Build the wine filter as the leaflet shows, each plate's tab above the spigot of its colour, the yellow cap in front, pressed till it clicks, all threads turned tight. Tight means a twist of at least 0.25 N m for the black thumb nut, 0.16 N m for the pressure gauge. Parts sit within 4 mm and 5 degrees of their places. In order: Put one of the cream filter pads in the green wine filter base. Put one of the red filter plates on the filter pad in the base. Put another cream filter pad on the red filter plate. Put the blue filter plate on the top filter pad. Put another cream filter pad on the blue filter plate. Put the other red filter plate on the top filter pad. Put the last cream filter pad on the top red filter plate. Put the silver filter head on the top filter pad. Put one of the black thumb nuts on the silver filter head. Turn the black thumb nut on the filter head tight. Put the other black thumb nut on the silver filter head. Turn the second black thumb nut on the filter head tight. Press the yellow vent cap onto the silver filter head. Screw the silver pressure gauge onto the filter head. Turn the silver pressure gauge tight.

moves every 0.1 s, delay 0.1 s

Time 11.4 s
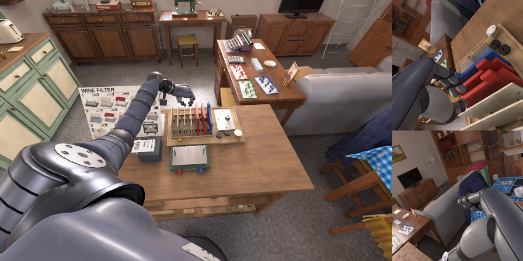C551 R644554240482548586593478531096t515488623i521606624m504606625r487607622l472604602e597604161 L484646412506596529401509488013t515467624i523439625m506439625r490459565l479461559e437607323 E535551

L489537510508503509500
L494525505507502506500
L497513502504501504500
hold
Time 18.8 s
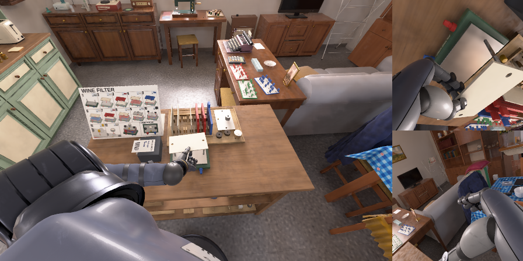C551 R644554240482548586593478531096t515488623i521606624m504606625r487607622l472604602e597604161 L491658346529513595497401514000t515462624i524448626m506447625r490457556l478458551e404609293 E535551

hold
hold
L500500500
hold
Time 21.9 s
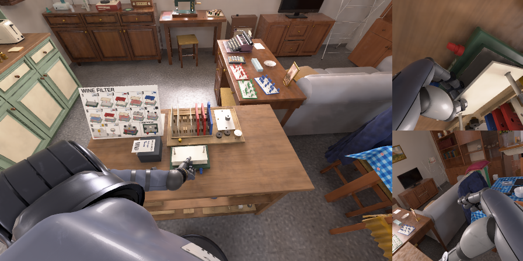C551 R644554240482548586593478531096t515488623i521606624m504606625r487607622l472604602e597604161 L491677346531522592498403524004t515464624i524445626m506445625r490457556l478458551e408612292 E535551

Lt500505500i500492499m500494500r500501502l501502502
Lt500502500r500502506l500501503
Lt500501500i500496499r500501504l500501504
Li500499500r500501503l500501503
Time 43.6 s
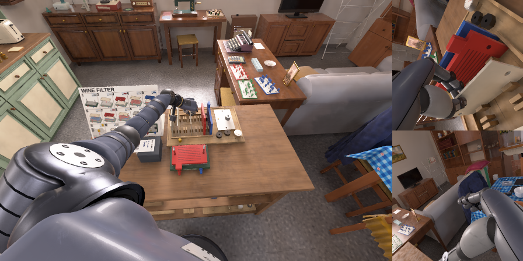C551 R644554240482548586593478531096t515488623i521606624m504606625r487607622l472604602e597604161 L491662417498591541400501492000t515461624i524447626m507446625r490460558l479460552e440605325 E535551

L499457500
L500455498502502502500r500498499l500499499
L501459495505505505500
L503470489507509508500
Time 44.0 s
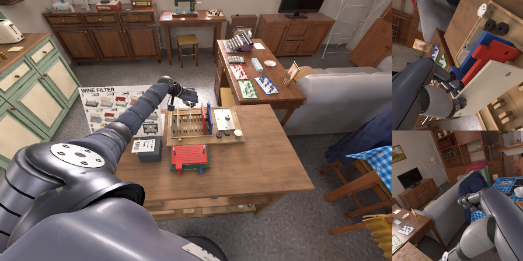C551 R644554240482548586593478531096t515488623i521606624m504606625r487607622l472604602e597604161 L491644416496589545400498496000t515461624i524447626m507446625r490458556l478458551e433602326 E535551

L504481484509511510500
L504490479510512511500
L504494476510513512500
L503497475509513512500
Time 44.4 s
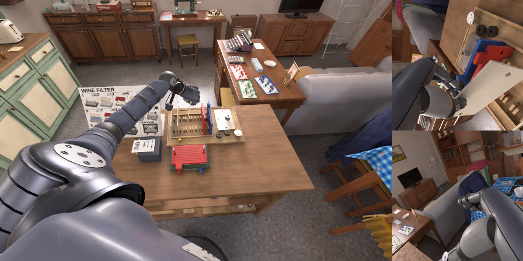C551 R644554240482548586593478531096t515488623i521606624m504606625r487607622l472604602e597604161 L492638408491581558402481511000t515461624i524447626m507446625r490458556l478458551e426601324 E535551

L503499474509512512500
L503500473510512511500
L503502472510512511500
L502503472510512511500
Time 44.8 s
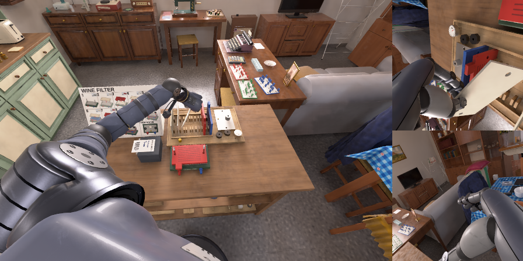C551 R644554240482548586593478531096t515488623i521606624m504606625r487607622l472604602e597604161 L494637397489570571411462524000t515461624i524447626m507446625r490458556l478458551e419600320 E535551

L501505471509513512500e488500491
L501506471509513512500
L501506471510512511500
L500507472510512511500
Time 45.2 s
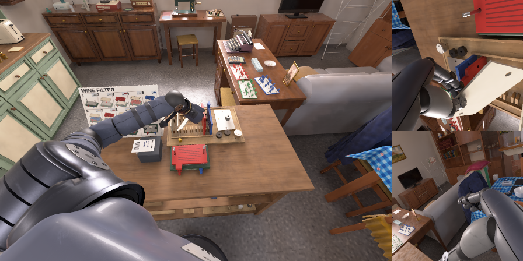C551 R644554240482548586593478531096t515488623i521606624m504606625r487607622l472604602e597604161 L494639385493557582424444533000t515461624i524447626m507446625r490458556l478458551e413600317 E535551

L499508471510512512500
L498509471510512512500
L498509471509512512500
L498510472509512511500
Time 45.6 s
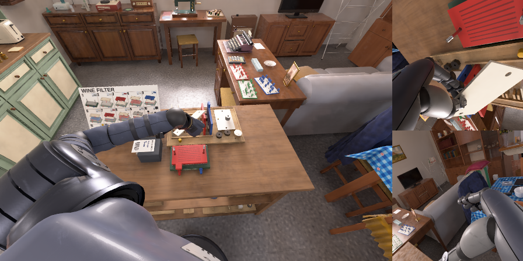C551 R644554240482548586593478531096t515488623i521606624m504606625r487607622l472604602e597604161 L494642373499544590442427535000t515461624i524447626m507446625r490458556l478458551e409599313 E535551

L498511473510513511500
L497512472510513512500
L496512472510512512500
L496512474510512511500
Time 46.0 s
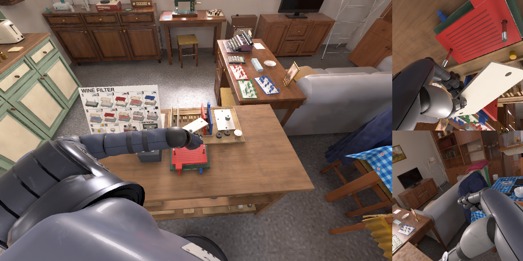C551 R644554240482548586593478531096t515488623i521606624m504606625r487607622l472604602e597604161 L493647361510531594462413533000t515461624i524447626m507446625r490458556l478458551e406599310 E535551

L496513475510512511500
L495515476510512512500
L495516477510512512500
L495517480510512511500
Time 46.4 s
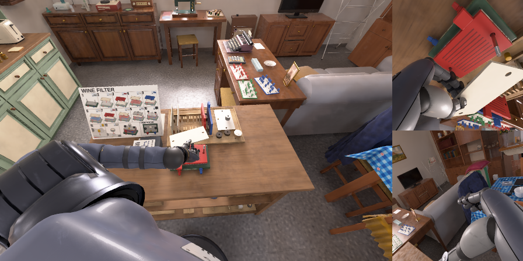C551 R644554240482548586593478531096t515488623i521606624m504606625r487607622l472604602e597604161 L492652351523520595483404524000t515461624i524447626m507446625r490458556l478458551e404601305 E535551

L495518483509511510500
L496515489507509508500
L498511495504507506500
L499506498502503503500
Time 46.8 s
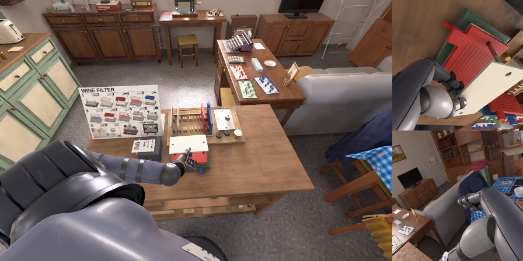C551 R644554240482548586593478531096t515488623i521606624m504606625r487607622l472604602e597604161 L491658346534514593498401515000t515461624i524447626m507446625r490458556l478458551e403602303 E535551

hold
L500500500500500500500
hold
L500500500
L500504500500499499500
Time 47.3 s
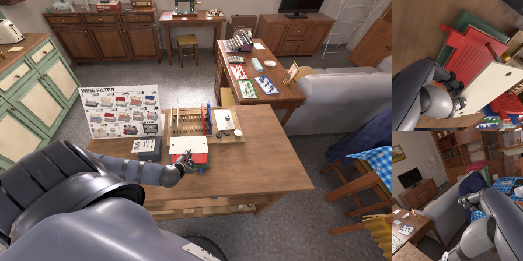C551 R644554240482548586593478531096t515488623i521606624m504606625r487607622l472604602e597604161 L491659346535513593499401515000t515461624i524447626m507446625r490458556l478458551e403602303 E535551

L501508500
L501509500501500499500
L500509500501500499500
L500508499
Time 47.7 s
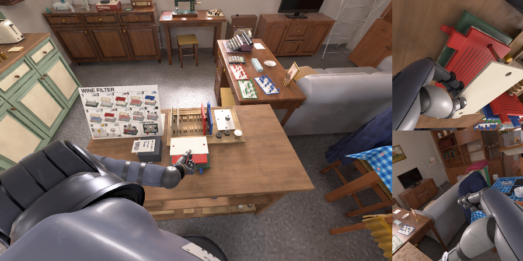C551 R644554240482548586593478531096t515488623i521606624m504606625r487607622l472604602e597604161 L491662346534512593497401514000t515461624i524447626m507446625r490458556l478458551e404604301 E535551

L500507499
L500504500
hold
hold
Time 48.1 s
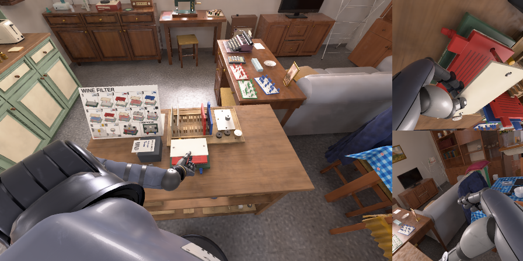C551 R644554240482548586593478531096t515488623i521606624m504606625r487607622l472604602e597604161 L491664346534512593497401514000t515461624i524447626m507446625r490458556l478458551e405605301 E535551

L500508500497500500500
L500517500495500500500
L499521500494500500500
L500519500494500499500
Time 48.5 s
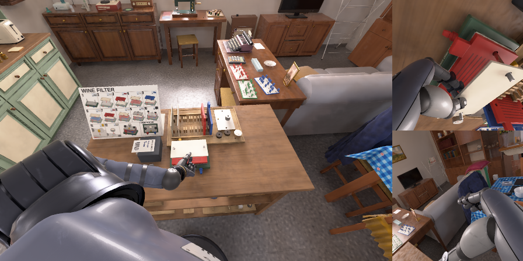C551 R644554240482548586593478531096t515488623i521606624m504606625r487607622l472604602e597604161 L491669346534516593497402518000t515461624i524447626m507446625r490458556l478458551e406606301 E535551

L500511500
hold
hold
Lt501489496i499506498m499505498
L500500500t500496499i500502499m500502499
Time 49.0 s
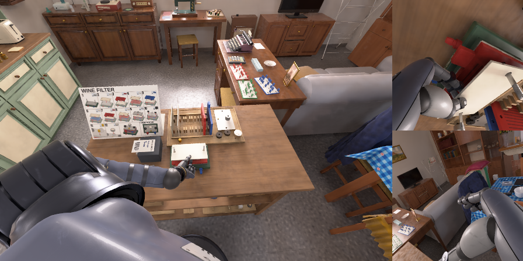C551 R644554240482548586593478531096t515488623i521606624m504606625r487607622l472604602e597604161 L491673346534520592496403522000t515461624i524447626m507446625r490458556l478458551e406606301 E535551

Lt500501500i500499500m500499500
Lt500502500i500498500m500498500
Lt500503500i500497500m500496500
Lt500504500i500496500m500495500
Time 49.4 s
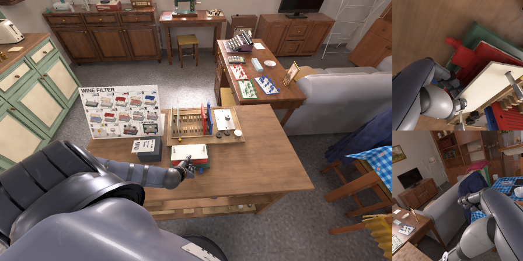C551 R644554240482548586593478531096t515488623i521606624m504606625r487607622l472604602e597604161 L491673346534520592496403522003t515463625i524445626m507444625r490458556l478458551e406606301 E535551

Lt500505500i499493500m500494500r500500503l500501504
Li499495500r500501504l500501503
Lr500500505l501502506
Lm499497501r500500504l500500503
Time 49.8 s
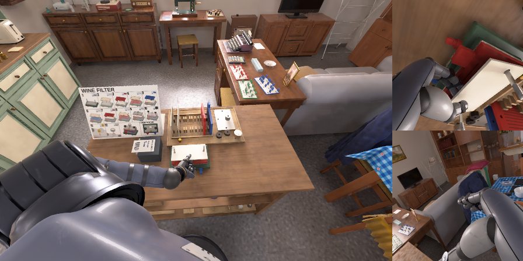C551 R644554240482548586593478531096t515488623i521606624m504606625r487607622l472604602e597604161 L491673346534520592496403522013t515468625i523438626m507440625r490458559l478459554e406606301 E535551

Lr500500504l500500503
Lr500500502l500500502
L500500498r500500502
L498501490m500498501
